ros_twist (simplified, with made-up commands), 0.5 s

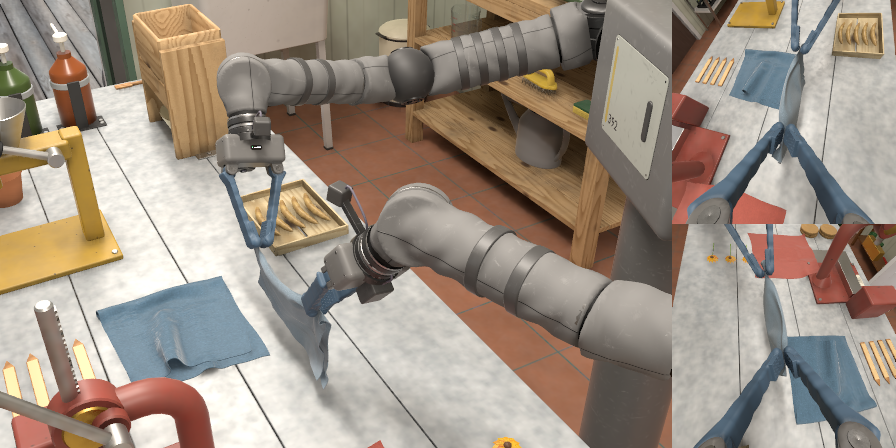R 678 33 1012, -2 64 -77, 91 33 24, 1. L 603 196 1012, 45 -45 -77, -86 -46 -24, 1. Camera 640 1046 1701, -7 -83 -55, -99 10 -3

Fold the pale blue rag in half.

right_twist: {linear: {x: 0.000, y: 0.000, z: 0.000}, angular: {x: 0.00, y: 0.00, z: 0.00}}
right_gripper: {position: 0.000}
left_twist: {linear: {x: 0.000, y: 0.000, z: 0.000}, angular: {x: 0.00, y: 0.00, z: 0.00}}
left_gripper: {position: 0.000}
